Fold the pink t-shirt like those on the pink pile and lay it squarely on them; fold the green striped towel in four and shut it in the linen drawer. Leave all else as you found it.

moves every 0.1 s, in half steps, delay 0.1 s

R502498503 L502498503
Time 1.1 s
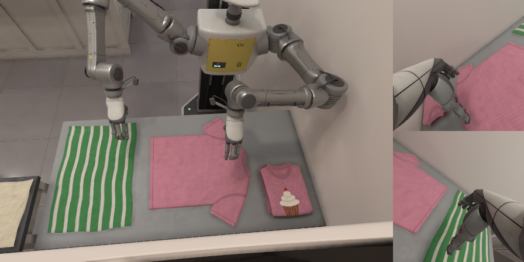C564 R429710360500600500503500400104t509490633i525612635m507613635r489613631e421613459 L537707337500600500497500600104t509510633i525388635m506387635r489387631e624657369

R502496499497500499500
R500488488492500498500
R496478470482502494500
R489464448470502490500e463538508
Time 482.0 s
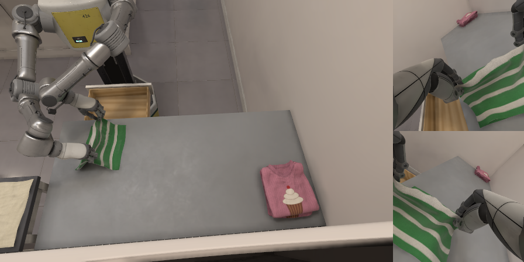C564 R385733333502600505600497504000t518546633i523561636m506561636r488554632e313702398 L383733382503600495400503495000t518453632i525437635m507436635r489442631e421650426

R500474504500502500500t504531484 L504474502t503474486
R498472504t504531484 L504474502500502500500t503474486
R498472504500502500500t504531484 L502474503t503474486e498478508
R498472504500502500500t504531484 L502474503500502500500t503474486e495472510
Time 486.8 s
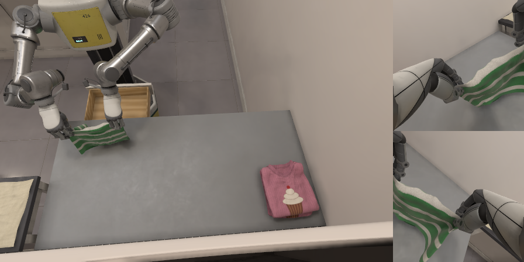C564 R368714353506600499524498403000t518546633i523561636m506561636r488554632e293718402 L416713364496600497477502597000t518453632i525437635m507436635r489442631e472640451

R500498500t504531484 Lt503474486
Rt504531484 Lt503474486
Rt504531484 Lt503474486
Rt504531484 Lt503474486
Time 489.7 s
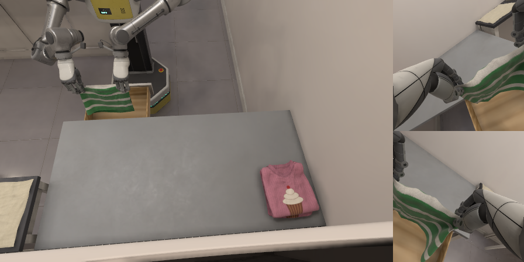C564 R367714412505600498506497400000t518546633i524561637m506561636r488553632e302718473 L416714415495600497493502600000t518453632i525437635m507436635r489442631e486640492

Rt504531484 Lt503474486
Rt504531484 Lt503474486
Rt504531484 Lt503474486
R499498503t504531484 L499498503t503474486
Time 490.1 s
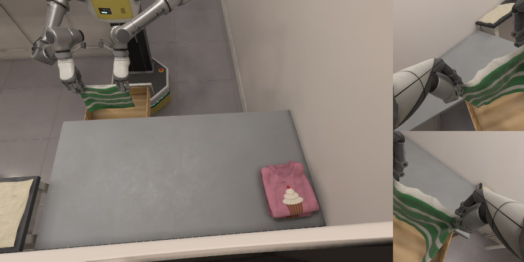C564 R367714412505600498506497400000t518546633i524561637m506561636r488553632e302718473 L416714415495600497493502600000t518453632i525437635m507436635r489442631e486640492

Rt504531484 Lt503474486
Rt504531484 Lt503474486
Rt504531484 L499498503t503474486
Rt504531484 Lt503474486
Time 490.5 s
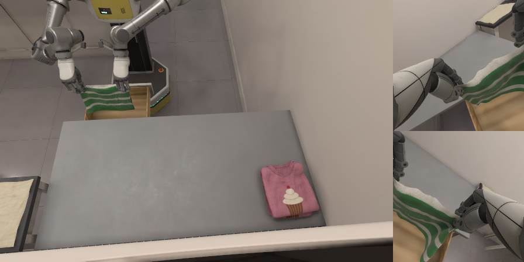C564 R367714412505600498506497400000t518546633i524561637m506561636r488553632e302718473 L416714415495600497493502600000t518453632i525437635m507436635r489442631e486641492

Rt504531484 Lt503474486
Rt504531484 Lt503474486
Rt504531484 Lt503474486
Rt504531484 Lt503474486
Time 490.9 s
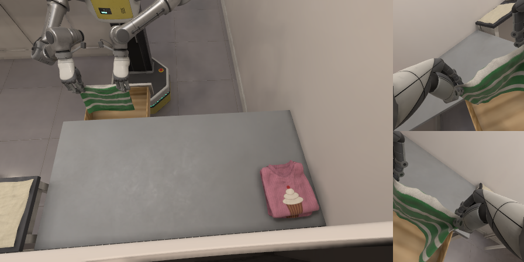C564 R367714412505600498506497400000t518546633i524561637m506561636r488553632e302718473 L416714415495600497493502600000t518453632i525437635m507436635r489442631e486640492

Rt504531484 Lt503474486
Rt504531484 Lt503474486
Rt504531484 Lt503474486
Rt504531484 Lt503474486
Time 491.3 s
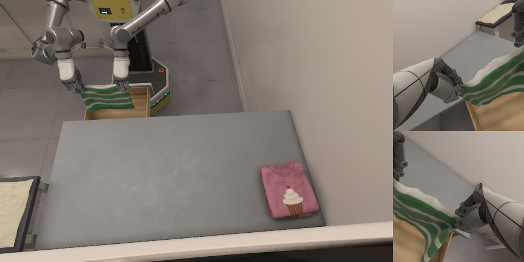C564 R367714412505600498506497400000t518546633i524561637m506561636r488553632e302718473 L416714415495600497493502600000t518453632i525437635m507436635r489442631e486640492

Rt504531484 Lt503474486
Rt504531484 Lt503474486
Rt504531484 Lt503474486
Rt504531484 Lt503474486
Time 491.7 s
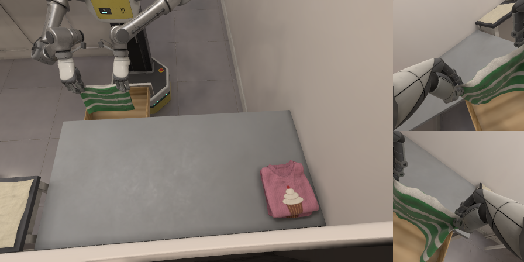C564 R367714412505600498506497400000t518546633i524561637m506561636r488553632e302718473 L416714415495600497493502600000t518453632i525437635m507436635r489442631e486640492

Rt504531484 Lt503474486
Rt504531484 Lt503474486
Rt504531484 Lt503474486
Rt504531484 Lt503474486
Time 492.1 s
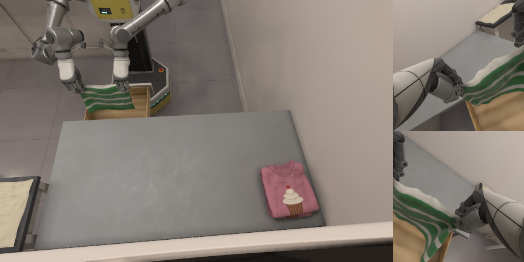C564 R367714412505600498506497400000t518546633i524561637m506561636r488553632e302718473 L416714415495600497493502600000t518453632i525437635m507436635r489442631e486640492

Rt504531484 Lt503474486
Rt504531484 Lt503474486
Rt504531484 L499500503t503474486
R499504503496500500500t504531484 L501504502t503474486
